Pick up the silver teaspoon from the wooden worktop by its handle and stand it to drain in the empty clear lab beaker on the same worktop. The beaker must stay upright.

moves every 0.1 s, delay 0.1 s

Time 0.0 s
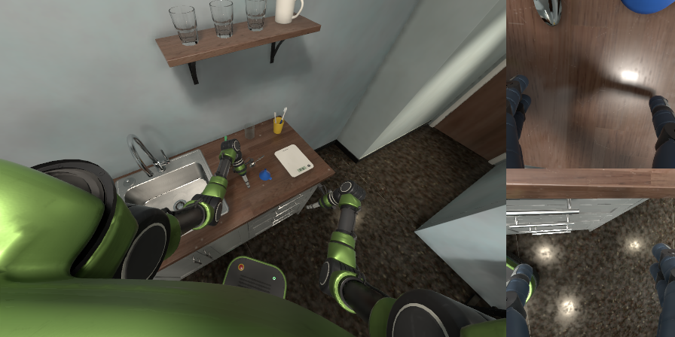C557 R591714340505592540585475547126t500425646i512574647m488574647e566652248 L484714378506599515548510413126t500575645i512426647m488426647e457644300

R500499499 L500499499
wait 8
L500498500501501500500t500499500i500501500m500501500
L503492507506507501500t500491500i500509500m500509500
L507485516513515502500t500488500i500512500m500512500
L511479524519522504500t500489500i500511500m500511500
L514475529523526505500t500489500i500511500m500511500
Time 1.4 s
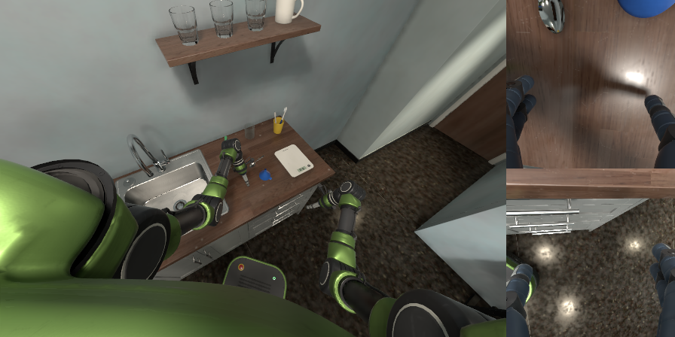C557 R591714340505592540585475547126t500425646i512574647m488574647e566652248 L485712380507598520542515411116t500568646i512434647m488434647e458644300

L515475531525528506500t500489500i500511500m500511500
L516476531525529507500t500489500i500511500m500511500
L516479530525529509500t500489500i500511500m500511500
L516481528525529510500t500489498i500511497m500511497
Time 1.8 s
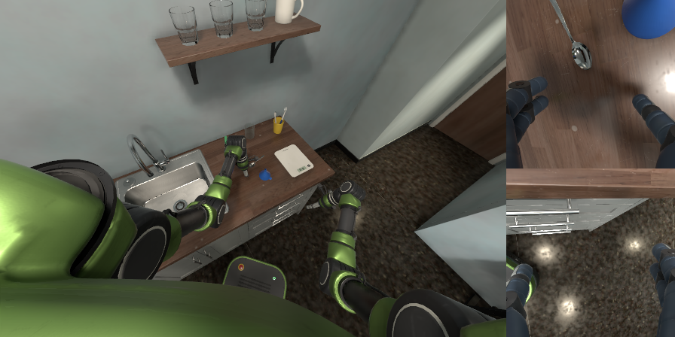C557 R591714340505592540585475547126t500425646i512574647m488574647e566652248 L489705391511590542513541410090t500554646i512447647m488447647e460644299

L515484526524530511500t500489493i500511492m500511492
L515486524522531513500t500488488i500512487m500512487
L515488522519531515500t500488486i500512487m500512487
L515489520517531517500t500489490i500511491m500511491
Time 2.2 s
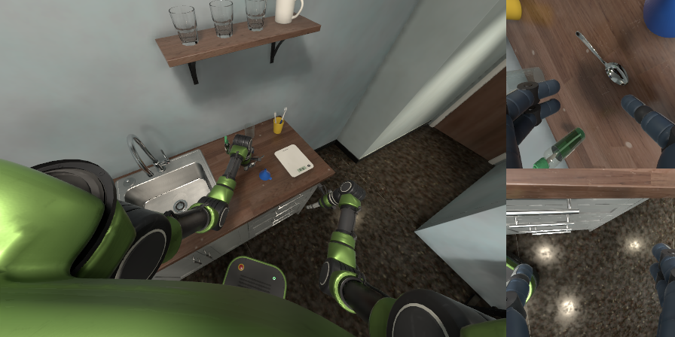C557 R591714340505592540585475547126t500425646i512574647m488574647e566652248 L494699401518578560478563425061t500540640i512462640m488462640e463645297

L513491518514531518500t500489495i500511496m500511496
L512492516512532519500t500490498i500509499m500509499
L511493514509532520500t500494499
L510495512506533521500t500498499i500502499m500502499
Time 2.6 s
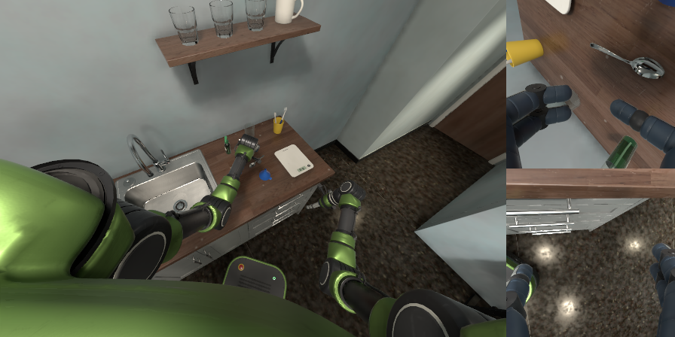C557 R591714340505592540585475547126t500425646i512574647m488574647e566652248 L499696407526572565443565451034t500526630i512475631m488475631e465644298

L508495509502533522500t500495497i500504498m500504498
L507496507499532522500t500498499i500502499m500502499
L505497505496532522500t500496499i500503499m500503499
L504497504494532522500t500501502i500499501m500499501
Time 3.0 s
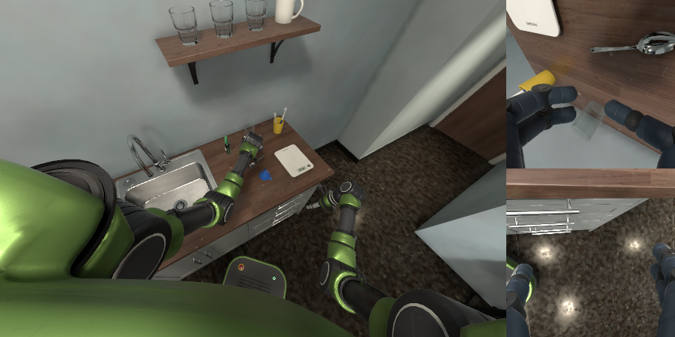C557 R591714340505592540585475547126t500425646i512574647m488574647e566652248 L502695411531576556415550480025t500521628i512479630m488479630e468642302

L502498501491531522500i500499501m500499501
L501497499489531521500t500502501
L499496497486530521500
L498496495485530520500
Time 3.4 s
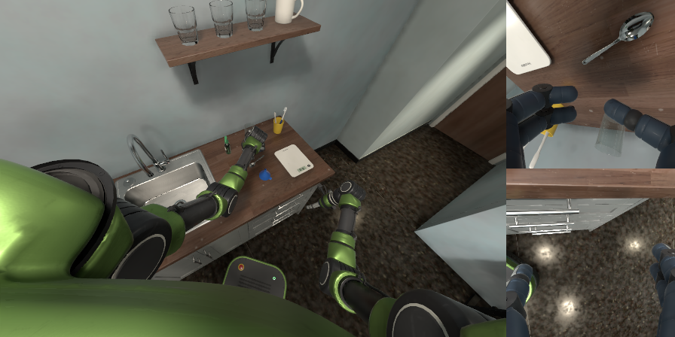C557 R591714340505592540585475547126t500425646i512574647m488574647e566652248 L504695412528588538404527509026t500522630i512479630m488479630e471637308

L497495493484530520500
L497495491483530519500
L496494490482529519500
L495493489483528518500
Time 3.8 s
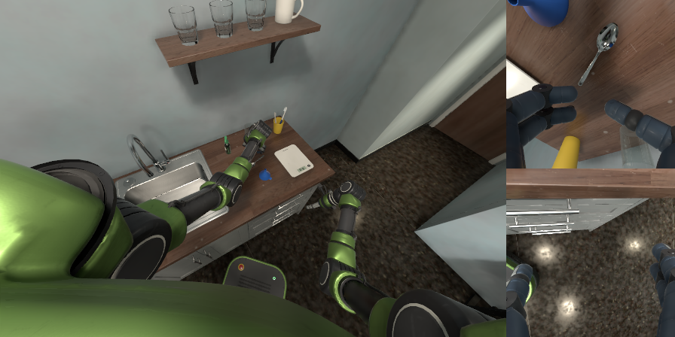C557 R590714340505592540585475547126t500425646i512574647m488574647e566652248 L503694409516598514408510539026t500522629i512479631m488479631e475630315

L496493489484525516500
L496494490487521513500
L497496493491514509500
hold
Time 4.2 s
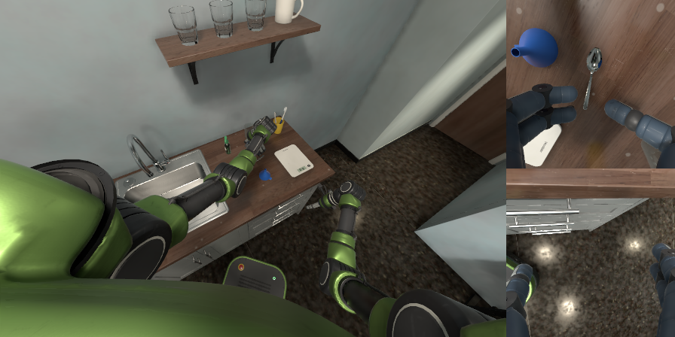C557 R590714340505592540585475547126t500425646i512574647m488574647e566652248 L501692406499600493422504563026t500523629i512479631m488479631e479624320

hold
hold
hold
hold
hold
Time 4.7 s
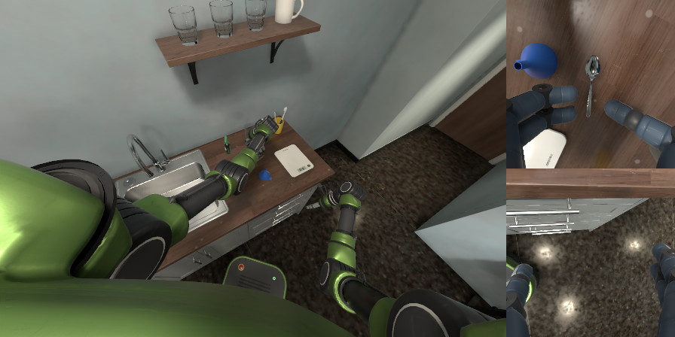C557 R590714340505592540585475547126t500425646i512574647m488574647e566652248 L501692405494599489426503567026t500523629i512479631m488479631e480623321

L499498498
L499498497
hold
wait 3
R499500499
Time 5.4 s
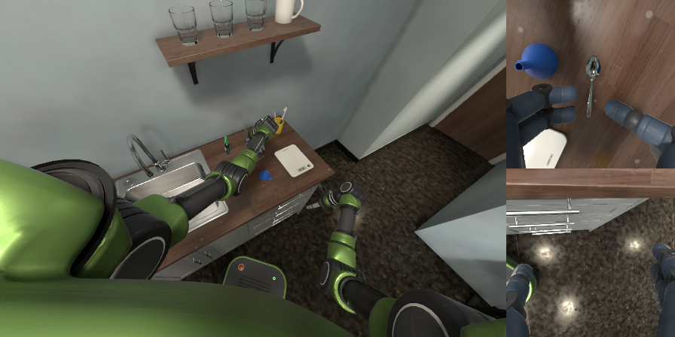C557 R590714340505592540585475547126t500425646i512574647m488574647e566652248 L501691405494599489426503567026t500523629i512479631m488479631e480623321

R499502499 L499498499
R499504499e501504502 Le500502502
R499506499e501507502
R499507499e501509502
R499509499e501510502 Le500509501
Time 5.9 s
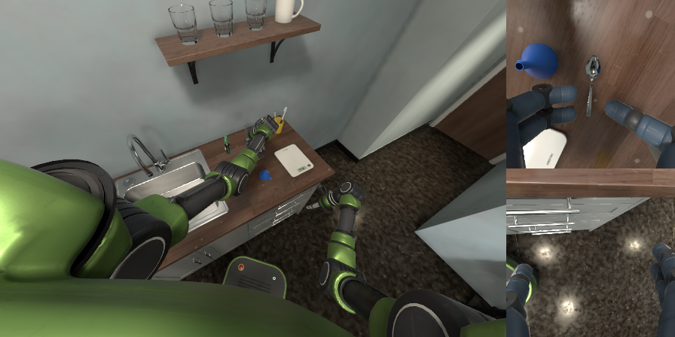C557 R590714340505592540585475547126t500425646i512574647m488574647e566652248 L501690405494599489426503567026t500523629i512479631m488479631e480623321

R500511499e501512502 Le500511501
R500513499e501514502 Le500513501
R500515499e501516502 Le500515501
R499516499e501517502 Le500516502
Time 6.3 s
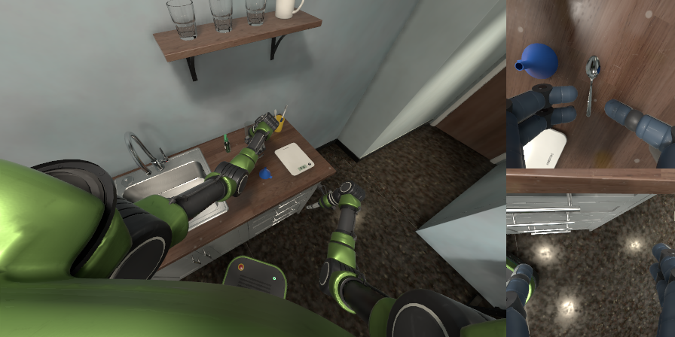C557 R590714340505592540585475547126t500425646i512574647m488574647e566652248 L501686405494599489426503567026t500523629i512479631m488479631e480624320

R499518499e501519502 Le500518502
R499520499e501521502 Le501519502
R499522499e501522502 Le501520503
R500523500e501524502 Le501521503
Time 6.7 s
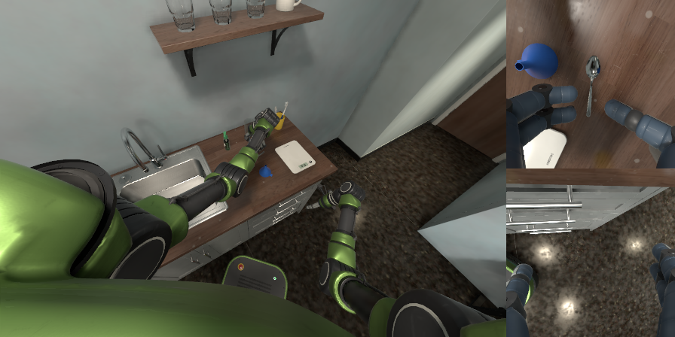C557 R590714340505592540585475547126t500425646i512574647m488574647e566652248 L501680405494599489426503567026t500523629i512479631m488479631e480624320

R500525500e501525502 L499498499e501521504
R500526499e501526502 Le501522504
R499527499e501527502 Le502522504
R499527499e501527502 Le502522505
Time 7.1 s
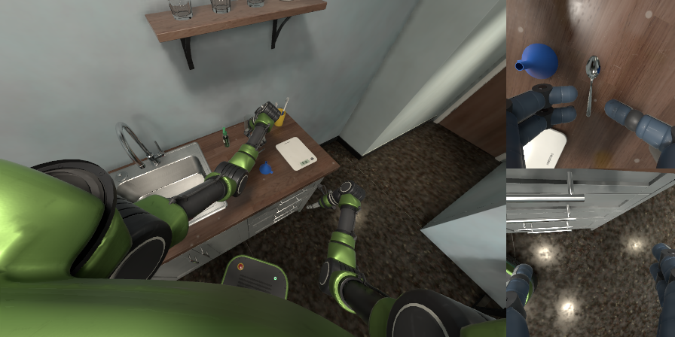C557 R590714340505592540585475547126t500425646i512574647m488574647e566652248 L501672405494599489426503567026t500523629i512479631m488479631e480624321

R499528499e501527502 Le502521505
R499529499e501527502 Le502520506
R500530499e501527502 Le503520506
R500530499e501527502 Le503520506
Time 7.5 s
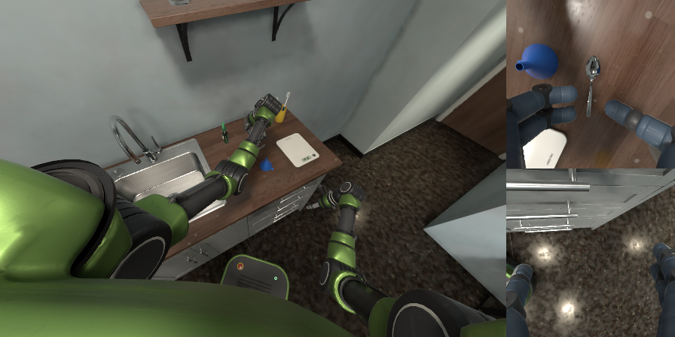C557 R590714340505592540585475547126t500425646i512574647m488574647e566652248 L501663405494599489426503567026t500523629i512479631m488479631e480623322

R500530499e501527502 Le503520506
R499528499e501527502 Le503519507
R499527499e501527502 Le503518507
R499527500e501527502 Le503518507
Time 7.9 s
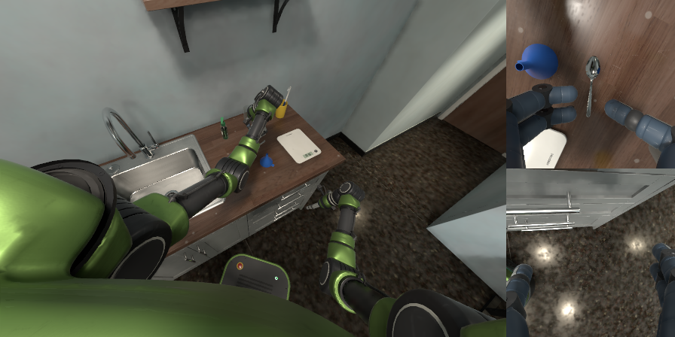C557 R590715340505592540585475547126t500425646i512574647m488574647e566652248 L501654405494599489426503567026t500523629i512479631m488479631e481621323

R499527500e501527502 Le503518507
R500527499e501527502 Le503518507
R500527499e501527502 Le503517508
R500526499e501527501 Le503516508
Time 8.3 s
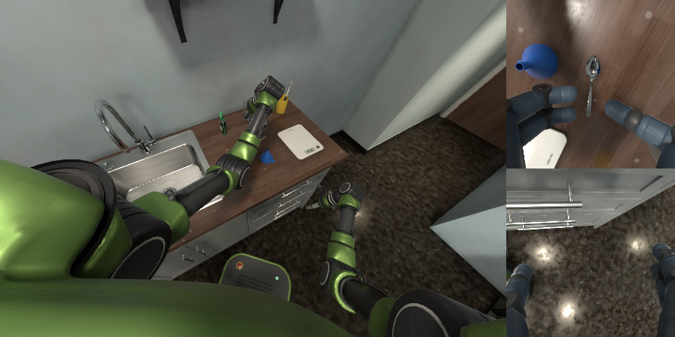C557 R590715340505592540585475547126t500425646i512574647m488574647e566652248 L501645405494599489426503567026t500523629i512479631m488479631e482618325

R499526499e501527502 L499500498e503516508
R499526499e501527502 Le503515508
R499526499e501527502 Le503515508
R500525499e501527502 Le504514508
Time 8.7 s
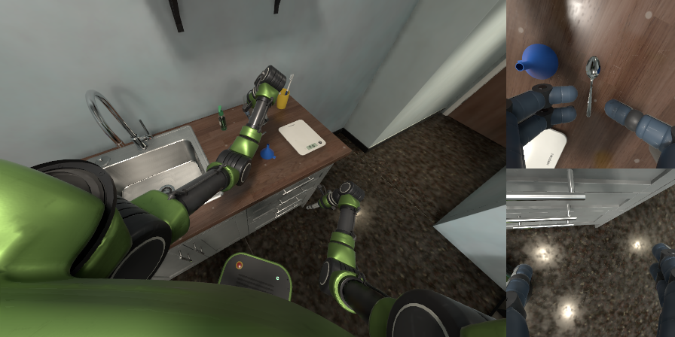C557 R590715340505592540585475547126t500425646i512574647m488574647e566652248 L501636405494599489426503567026t500523629i512479631m488479631e483615327

R500523500e501527502 Le504514508
R500521500e501527501 Le504513509
R499520500e501525501 Le503512508
R499519499e500522501 Le503510507
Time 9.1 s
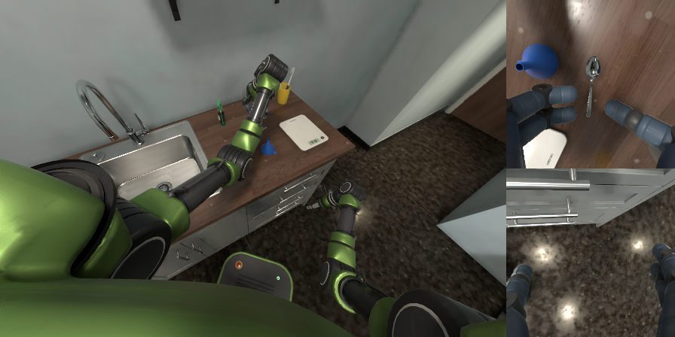C557 R590714340505592540585475547126t500425646i512574647m488574647e566652248 L501627405494599489426503567026t500523629i512479631m488479631e484611329

R499517499e501519501 Le502508506
R500515499e501516501 L499500499e502507505
R500513499e501514502 Le502505505
R500511499e501511502
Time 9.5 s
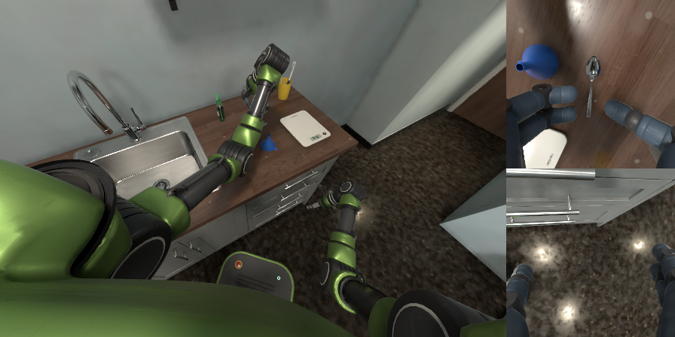C557 R590714340505592540585475547126t500425646i512574647m488574647e566652248 L501621405494599489426503567026t500523629i512479631m488479631e485608331

R500510500e501509502
R499508500e501507502 L499500499
R499506500e501506502
R499503499
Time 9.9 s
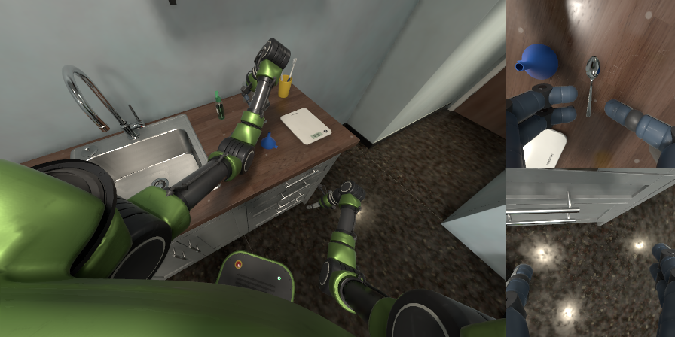C557 R590714340505592540585475547126t500425646i512574647m488574647e566652248 L501617405494599489426503567026t500523629i512479631m488479631e485606332

hold
hold
hold
L506508506
L513516513
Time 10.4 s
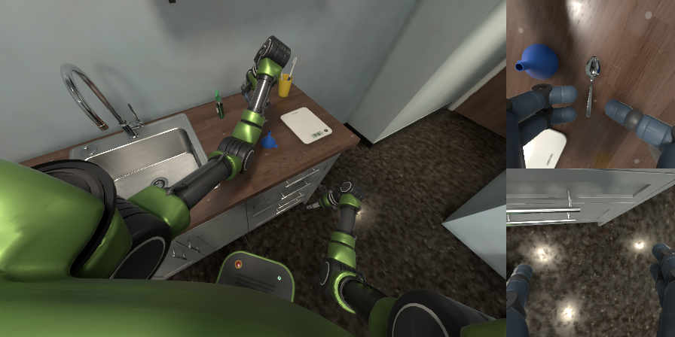C557 R590714340505592540585475547126t500425646i512574647m488574647e566652248 L501616405494599489426503567026t500523629i512479631m488479631e486606332

L519524519
L521528521
L521531520
L519533518
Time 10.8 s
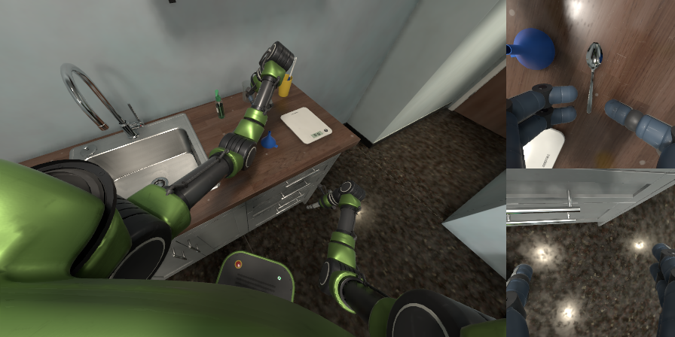C557 R590714340505592540585475547126t500425646i512574647m488574647e566652248 L506623410494599488426503567026t500523629i512479631m488479631e487602334

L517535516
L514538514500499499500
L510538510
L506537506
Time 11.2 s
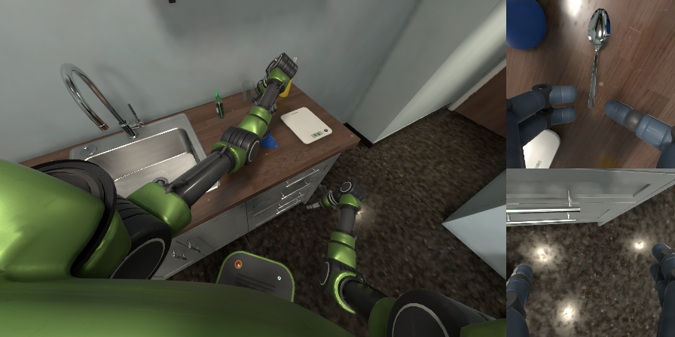C557 R590714340505592540585475547126t500425646i512574647m488574647e566652248 L512634416494599488426503567026t500523629i512479631m488479631e490596335

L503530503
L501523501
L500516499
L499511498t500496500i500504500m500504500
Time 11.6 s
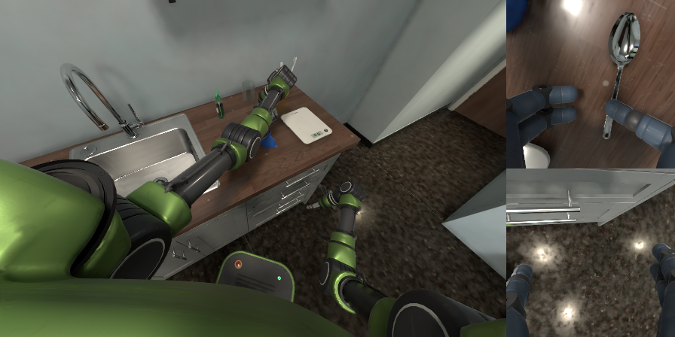C557 R590714340505592540585475547126t500425646i512574647m488574647e566652248 L513645418494599488425504567026t500523629i512479631m488479631e490594336

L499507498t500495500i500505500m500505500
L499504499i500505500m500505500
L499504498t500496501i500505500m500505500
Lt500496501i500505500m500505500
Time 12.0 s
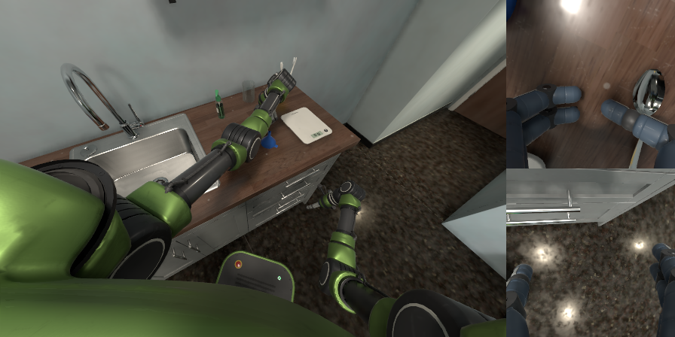C557 R590714340505592540585475547126t500425646i512574647m488574647e566652248 L514647419495599489425504567018t500518629i512483631m488483631e490595336

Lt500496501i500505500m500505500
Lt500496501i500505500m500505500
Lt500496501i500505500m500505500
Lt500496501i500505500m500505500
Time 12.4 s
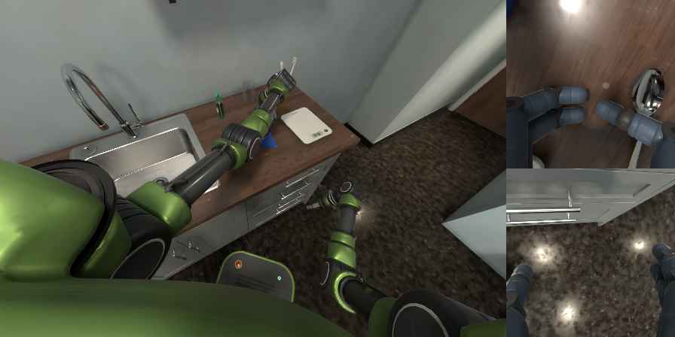C557 R590714340505592540585475547126t500425646i512574647m488574647e566652248 L514647419495599489425503567008t500513628i512489631m488489630e490595336

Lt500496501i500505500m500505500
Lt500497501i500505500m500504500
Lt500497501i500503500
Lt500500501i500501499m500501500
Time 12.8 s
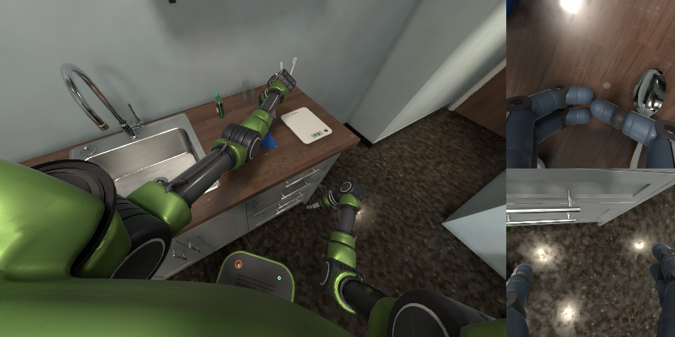C557 R590714340505592540585475547126t500425646i512574647m488574647e566652248 L514648419495599489425504567000t500508628i512494631m488494630e490595336

L499497498t500503501i500498500m500498501
L499489500t500508501i500492500m500492501
L497480504501500499500t500513501i500486500m500489500
L495474510504499497500t500513501i500486500m500486500
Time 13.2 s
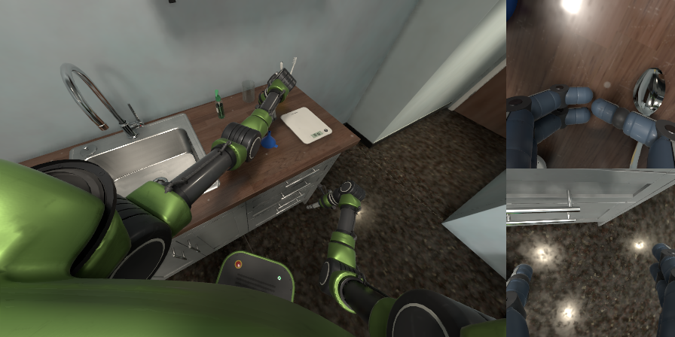C557 R590714340505592540585475547126t500425646i512574647m488574647e566652248 L514646419495599488426504567003t500511629i512491631m488491631e490594336

L494475514507498495500i500490500
L493481516509497493500
L493487517511497491500
L493493518512497490500
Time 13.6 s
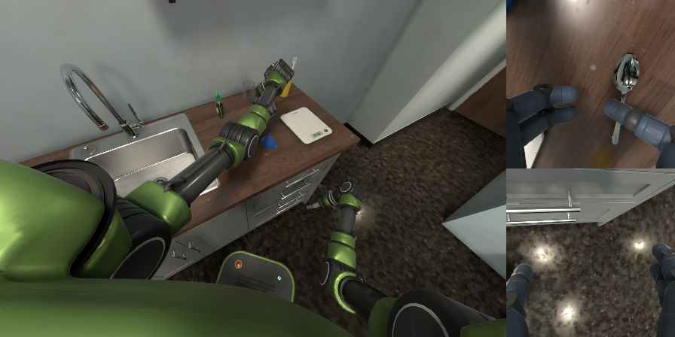C557 R590714340505592540585475547126t500425646i512574647m488574647e566652248 L512639424501600496424503565025t500522630i512480631m488480631e489594337

L493498518512497489500m500499500
L493503519512497489500
L494510518510497491500
L494516515507498494500
